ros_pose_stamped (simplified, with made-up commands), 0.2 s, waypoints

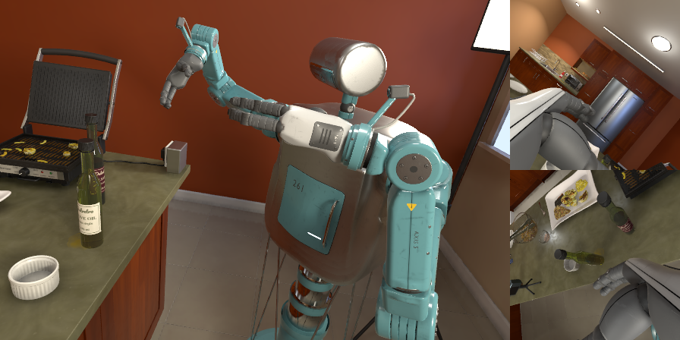R 379 -310 403, 50 84 -23, 36 -44 -82, 88, tips 15 -5 124, 21 98 126, 4 98 125. L 442 105 460, -11 -99 -6, -98 12 -13, 96, tips 15 12 123, 21 -106 124, 4 -106 125. Camera 806 480 580, -63 -67 -39, -76 64 14
right_pose: {position: {x: 0.3786, y: -0.3103, z: 0.4032}, orientation: {x: -0.783, y: -0.012, z: -0.325, w: 0.531}}
right_gripper: {position: 0.0878}
right_thumb: {thumb_x: 0.0150, thumb_y: -0.0045, thumb_z: 0.1244}
right_index: {index_x: 0.0211, index_y: 0.0984, index_z: 0.1255}
right_middle: {middle_x: 0.0041, middle_y: 0.0982, middle_z: 0.1253}
left_pose: {position: {x: 0.4424, y: 0.1046, z: 0.4600}, orientation: {x: 0.449, y: -0.575, z: 0.488, w: 0.480}}
left_gripper: {position: 0.0960}
left_thumb: {thumb_x: 0.0151, thumb_y: 0.0119, thumb_z: 0.1231}
left_index: {index_x: 0.0212, index_y: -0.1056, index_z: 0.1243}
left_middle: {middle_x: 0.0041, middle_y: -0.1062, middle_z: 0.1253}

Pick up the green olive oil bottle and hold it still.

right_pose: {position: {x: 0.3753, y: -0.2881, z: 0.3917}, orientation: {x: -0.752, y: 0.010, z: -0.218, w: 0.622}}
right_thumb: {thumb_x: 0.0152, thumb_y: -0.0051, thumb_z: 0.1244}
right_index: {index_x: 0.0211, index_y: 0.0978, index_z: 0.1250}
right_middle: {middle_x: 0.0041, middle_y: 0.0987, middle_z: 0.1253}
left_pose: {position: {x: 0.4444, y: 0.0988, z: 0.4703}, orientation: {x: 0.405, y: -0.600, z: 0.471, w: 0.505}}
